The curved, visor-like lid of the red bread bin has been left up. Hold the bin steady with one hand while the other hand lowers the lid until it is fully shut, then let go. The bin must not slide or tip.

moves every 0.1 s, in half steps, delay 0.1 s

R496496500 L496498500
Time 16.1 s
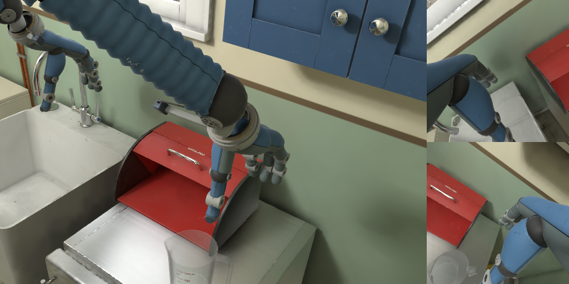C532 R521641428500600500557500582154t526483696i537667699m507668700r478668694e422512370 L402645535500600500443500418154t527517696i537333698m507332700r478331694e315516446

Rt511506502i500505498m500501500
Rt559542501i503524489m500514498r499506498
Rt592589479i506545473m500536493r498519493
Rt579627447i509553462m501554481r494546477 L497496498
Rt515634426i507535471m501556468r494546474
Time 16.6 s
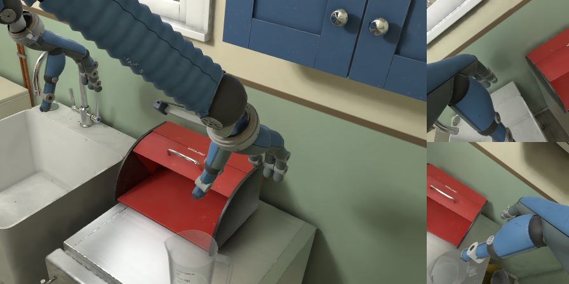C532 R521641428500600500557500582138t589524696i540689688m507685698r477676691e422512370 L402645535500600500443500418154t527517696i537333698m507332700r478331694e315516447

Rt471595443m501530479r494536473
Ri501508492m500516485r497518483
Rt484513493i501507492m500508492r498509490
Rt492504499 Lt500499500i500501500m500501500r500501500
R498500506500498500500i500505494 L509496494t500491502i500509501m500509500r500509500
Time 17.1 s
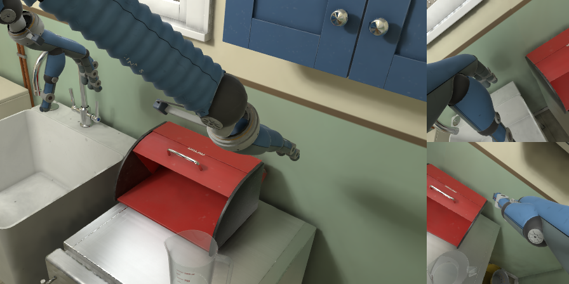C532 R521641428500600500557500582044t596663620i546723661m508742666r470730657e422512370 L402645535500600500443500418154t527517696i537333698m507332700r478331694e315516446

R500508519501496498500 L528496482501500498500t500489501i500512501m500512500r500512500
R501520539503490499500t500501499 L558494466504500498500t500484501i500514500m500512500r500512500
R505532555504486500500i501505494 L585492450505500496500t500488500i500512500m500512500r500512500
R506540568506482502500e565544521 L602490438508500495500t500488500i500512500m500512500r500512500
R506542571507482500500t501500499i501506492e570548521 L607492434508500495500t500488500i500513500m500512500r500512500e577540447
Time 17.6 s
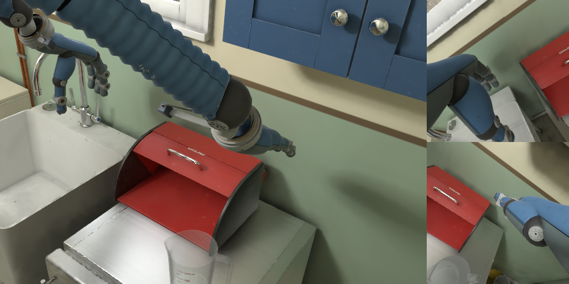C532 R522646436499600501551499586045t593665619i547727657m508744663r469731655e427515371 L414645529501600501444502418121t527498698i537353700m507350699r478349694e321518441

R504542572510480499500e570550517 L606494435508500495500t500488500i500512500m500512500r500512500e567540462
R503540569510480499500e573554512 L603494440506502494500t500489500i500512500m500512500r500512500e550538489
R501542568510480499500t498501500e576560511 L600496441507502493500t500490500i500511500m500512500r500512500e539538513
R503546566510478499500e579566511 L603496440508502491500t500491500i500505500m500510500r500505500e533538531
R504548564513476499500e581572512 L607500438508500491500t500498500i500503500m500505500r500505500e534544543
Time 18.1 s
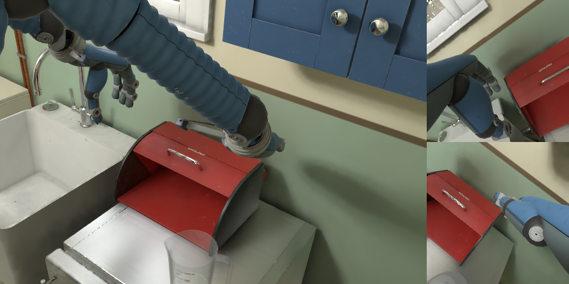C532 R523657452497600505537496593046t593665618i547729655m508744663r469731655e440525375 L439644515504600507444508418084t527481698i537372700m507369700r478369694e334525431

R506550561513476499500t501499500e582578510 L608500439508500491500t500498500m500503500r500504500e538552551
R506552556513474499500t499500500e580584509 L610504440508502491500t499500500i500502500m500501500e541562558
R504552553514474500500e578588508 L609508442509502489500t500493500i500505500m500503500e545572563
R503550543514474500500 L608514444509502489500t500498500i500501500m500501500e550586570
R502548534514474500500 L607522445510502488500i500499500e555602574
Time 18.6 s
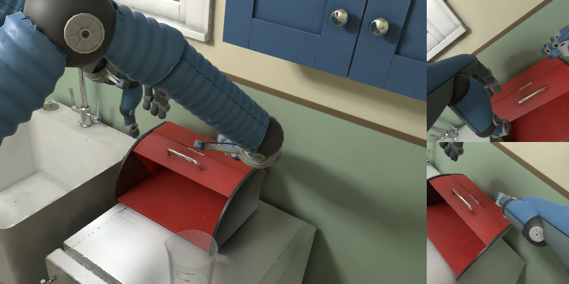C532 R525669466494599512516490598046t592665618i547729655m508744663r469731655e454539378 L465646502508598516445518418074t527475698i537376700m507375700r478373694e341534438

R499544523512474500500 L597530453511502486500m500499500e555614574
R499538513512478500500 L582538465514502485500e549618568
R498528506509484501500 L558542480513502484500e540608559
R496518502507488500500 L534540491510504488500e531590548
R496508500506492499500 L514532500507504490500e520566535
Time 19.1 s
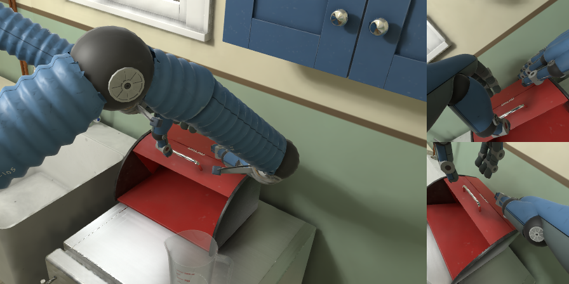C532 R526679471491598517498483598046t592665618i547729655m508744663r469731655e465554378 L486653494516595527447531421076t527476698i537374700m507374700r478373694e351554451

R494502498 Le515544521
hold
hold
hold
hold
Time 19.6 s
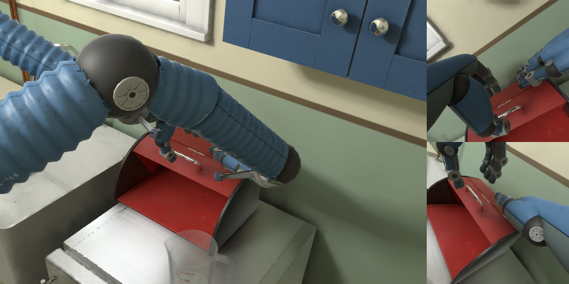C532 R526680471491598519495481598046t592665618i547729655m508744663r469731655e467556377 L487656495519594529447535423076t526476698i537374700m507374700r478373694e353559454

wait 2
R494492498 L491494499
hold
R494492498500500500500 L491494499
hold
R496496500
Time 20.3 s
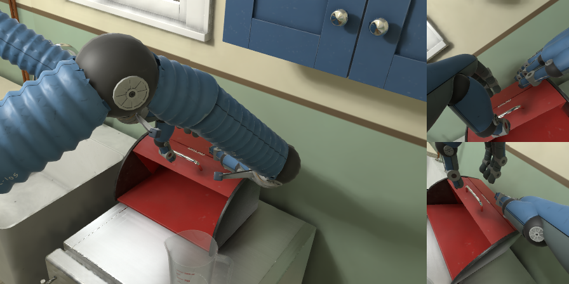C532 R525680470491598519495481598046t592665618i547729655m508744663r469731655e467555377 L487656495520594528447534423076t526476698i537374700m507374700r478373694e352559455

hold
Lt500499500i500501500m500501500r500501500
R496500500 L497500501t500495500i500505500m500505500r500505500
R497508501 L498506503e515540514
R498520503 L500516507500498500500t500495500i500505500m500505500r500505500e513554525
R498534503 L501526513t500496500i500505500m500505500r500505500e516568534
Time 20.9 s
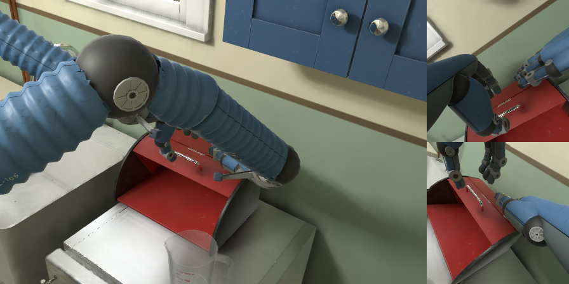C532 R525681471490598519495481598046t592665618i547729655m508744663r469731655e467556377 L487657495519594528447534423069t527473698i537378700m507378700r478377694e352560455

R496542502 L504534517t500496500i500505500m500505500r500505500e516574534
R498544499 L505536515t500496500i500505500m500505500r500505500e516578534
R497538498 L504536512t500496500i500505500m500505500r500505500e514580533
R495532497 L503534509t500496500i500505500m500505500r500505500e514580530
R495530497r500499501 L502534511t500495500i500505500m500505500r500505500e513576525
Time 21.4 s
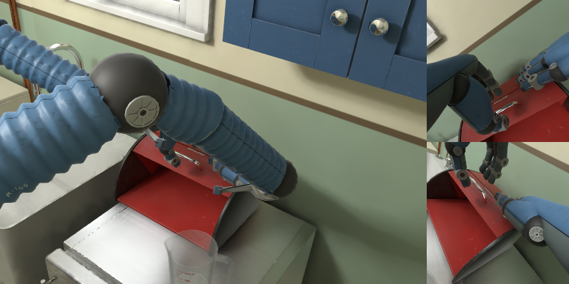C532 R526690472491598520495479598047t592665618i547729655m508747660r469732654e470562378 L489665498518594529447534422054t527466698i537387700m507386700r478385694e353571463

R495528497 L503532509t500495500i500505500m500505500r500505500e515568514
R495524497m500495505r500497504 L502524508t499495500i500505500m500505500r500505500e511556509
Ri499494506m499494507r500496505 L501516506t499495500i500505500m500505500r500505500
R496514495i500499499r500495506 L498508503t500495500i500505500m500505500r500505500
Ri499495505r500495507 Lt500495500i500505500m500505500r500505500
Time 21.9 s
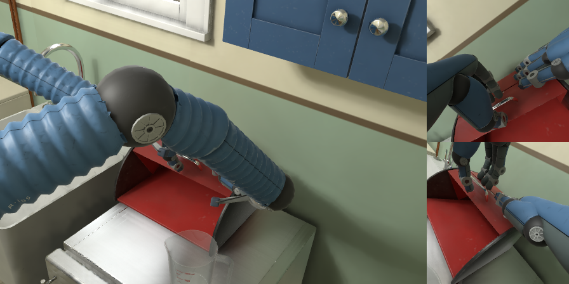C532 R525693472492596525495474597046t592665618i547727657m508747659r469733653e474565375 L490672500519594528447534422039t526459698i537395700m507394700r478394694e354581468

Ri500502495m499494507r501495506 Lt500494500i500505500m500505500r500505500
Rm499494507 Lt500494500i500505500m500505500r500505500
Ri500502494m499494507 L497496501t500495500i500505500m500505500r500505500
R495514492i500502498m499493508 Lt500495500i500505500m500505500r500505500
Ri500499502 Lt500495500i500505500m500505500r500505500
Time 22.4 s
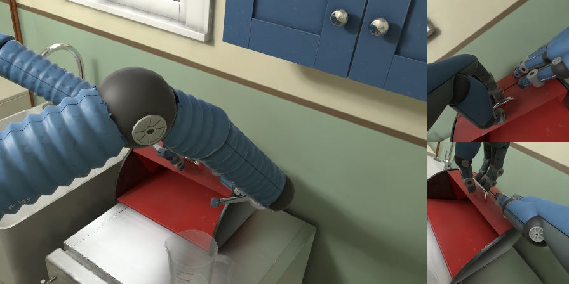C532 R526693473492596526495474596046t592665618i547728653m508747660r469733653e474566374 L490672500519594528447534422024t527451698i537402700m507402700r478401694e354581468

Ri500499503m499492509r500494507 Lt500494500i500505500m500505500r500505500
Ri500500501 Lt500494500i500505500m500505500r500505500
Rm499492510r500494507 Lt500494500i500505500m500505500r500505500
Rm499491510r500493507 Lt500494500i500506500m500505500r500505500
Rm499491510 Lt499494500i500506500m500505500r500505500
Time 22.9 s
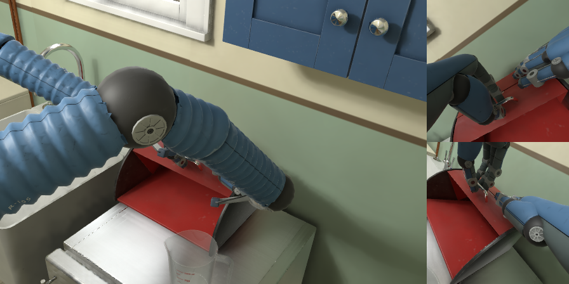C532 R526692473492596526495474596047t592665618i547729654m508746660r469732654e474565374 L490672500519594528447534422007t527443698i537409700m507410700r478409694e354581468

Lt500498500i500501500m499500500r500506500
Rr501494507 L496496500t500495498i500501499m500500499r500501499
Rm499492509 Lt501492497i500502498m500500499r500503499
Lt501489496i500504498m500502499
Rm499491510 L489500491502498497500t501491497r500502499
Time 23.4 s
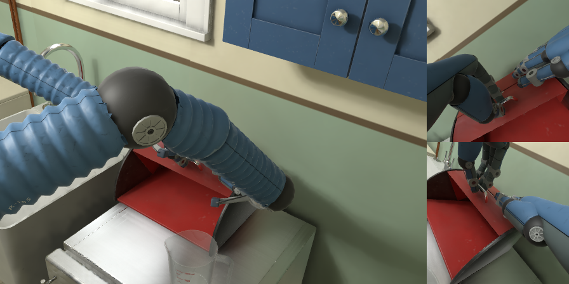C532 R526692473492596526495473596046t592665618i547729654m508745662r469731655e474565374 L490672500519594528447534422001t527440698i537414699m507413699r478412694e354581468

L481506478506498494500t500491497i500504499m500502499r500503499e504514498
L466518457510500492500r501504498e501522510
R495516490 L455530437515500491500e505524503
L449544429516498489500e514526490
L450552427518498488500r500503499e522530476
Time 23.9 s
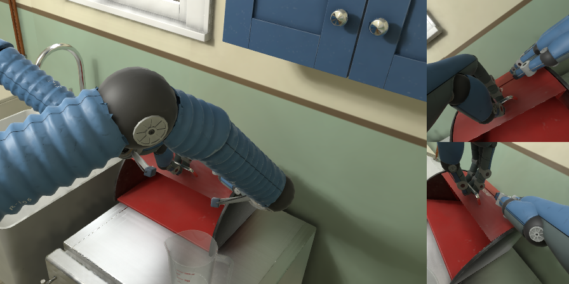C532 R526692473492596527495473596046t592665618i547729654m508745662r469731656e474565374 L485676493525590536449543425000t527438698i537414699m507413699r478412694e353581470

L451560432518498490500e526552479
L455566437518498490500e526578486
L459576442517498492500e531588477
L463580447516498489500e530590472
Rm499491510 L467580455515498491500e526602474
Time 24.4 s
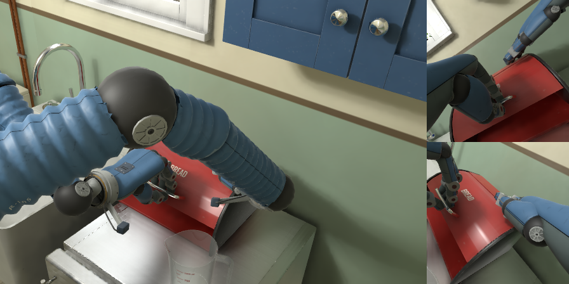C532 R526692473492596526495473596046t592665618i547729654m508745662r469731655e474565374 L476691480534580549455559433000t527438698i537414699m507413699r478411694e357591467

Rr501495506 L472576463515498491500e516616486
L478568471512498493500e507616493
Rm499490509 L483558479509498494500e502604494
L488544485506498494500e501584491
Rm499490509 L489534488505500496500m500502499r501504498e497562493
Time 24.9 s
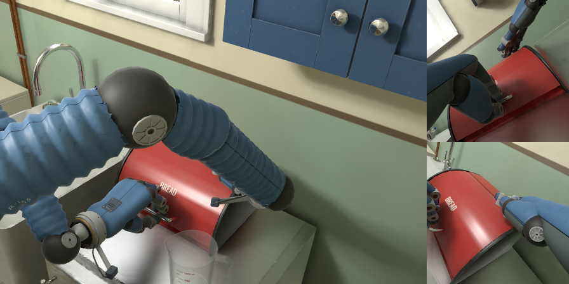C532 R526692473492596526495473596046t592665618i547729654m508745662r469731656e474565374 L472706474539572558460569440000t527438697i537415699m507413699r478411694e360612464

Rm499489511 L493520493t500493498e499542494
Rm499491510r500495505
Rm499491510 L495502497r500503499
Rm499491511
Rm499489513
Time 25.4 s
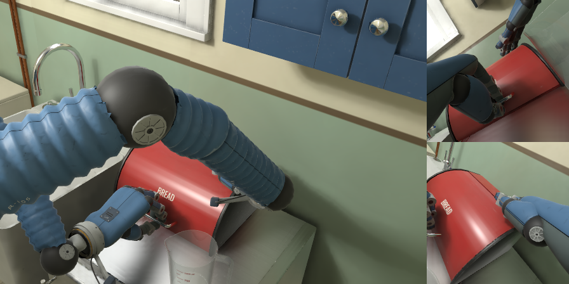C532 R525692473492596526495473596046t592665618i547729654m508745661r469731655e474565374 L472710473540570559460571442000t527438697i537415699m507413699r478412694e359620464

Rm499489512
L493492493t500497499i500502499m500501500r500502499
Rr501495505 L489486488t500501500i500499500m500499500r500499500
L484476480497498501500t500502500i500498500m500498500r500498500
L480464473496498502500t500502500i500498500m500498500r500498500
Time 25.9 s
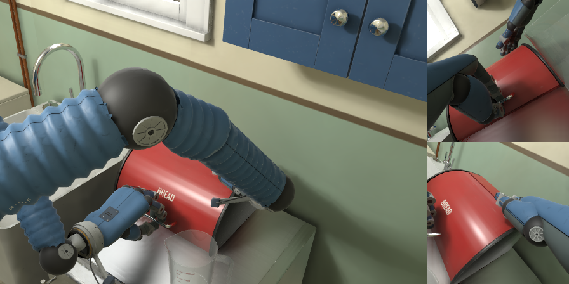C532 R526692473492596527495473596046t592665618i547729654m508744663r469730656e474566374 L471709472540570559460571442003t527440698i537412700m507411700r478410694e359619464

R496508488m499490510 L477454466495498504500t500502500i500499499m500498499r500497500
R496494488r501495505 L473446464494498506500t500508500i500490500m500492499r500490500
R498470482 L470438462489498510500t500516500i500483500m500485500r501489499
R497446475m500491509r500495505 L466424457485500512500t500514500i500484501m500485501r501489499
R497428465r500499502 L462416452481500514500t500509500i500491500r500490500e482438529
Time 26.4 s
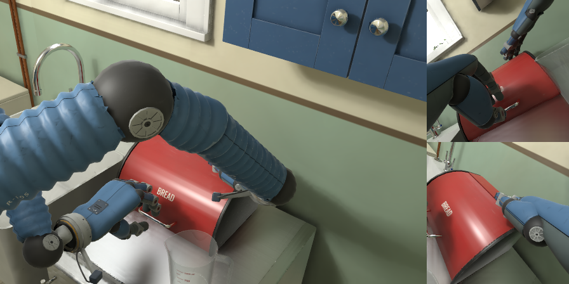C532 R526689471491597523495476597044t592665618i547729654m507740667r470726659e473563375 L466698464537575555458566438028t527452698i537398699m507399699r478399694e359610466

R497418460m500498503r499504497 L460412448479500515500e478442531
R496418455m500507493r499505495 L466422454480498516500e483458522
R498422451m501509491r500504496 L473436464484498514500t500501500
R501426446 L484460477488498511500
R503434440m500503496e489474484
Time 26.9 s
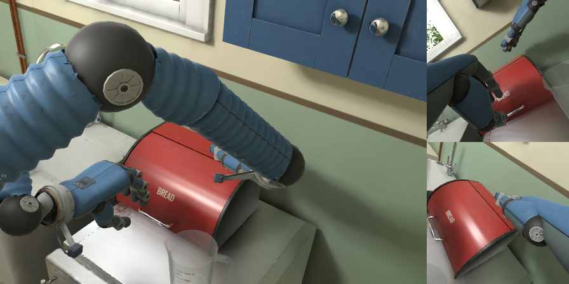C532 R526672462491598520495480598045t592665618i547729654m508743664r469731655e467550369 L458682453530585543452552429039t526458698i537393699m507392700r478391694e354597473

R500442445 L496492500
R498452456
R497466472
R495480485
hold
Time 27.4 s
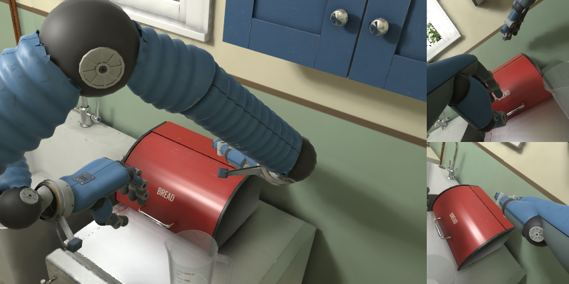C532 R526663452491598520496480598046t592665618i547729654m507744662r470732655e464541362 L458681452528587541452550428039t526458698i537393699m507392700r478391694e353595473

hold
hold
R497496498
hold
hold
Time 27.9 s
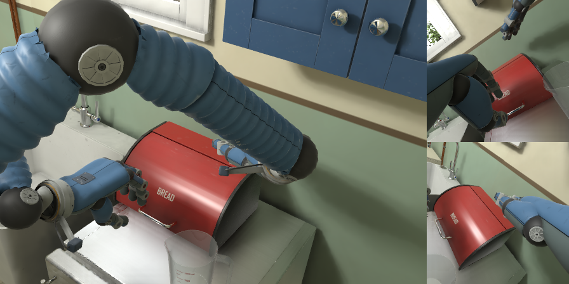C532 R526662451490598519495481598046t592665618i547729654m507744662r470732655e464541363 L458681452528587541452550428039t526458698i537393699m507392700r478391694e353595473

R497496498 L497496498
R497496498
L498496499
hold
hold
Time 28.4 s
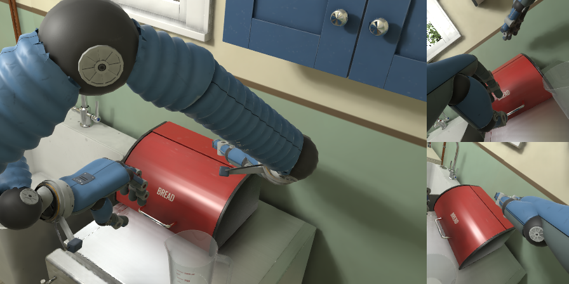C532 R526662451490598519495481598046t592665618i547729654m507744662r470732655e464541363 L458681452528587541452550428039t526458698i537393699m507392700r478391694e354595473

hold
hold
hold
hold
hold
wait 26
done
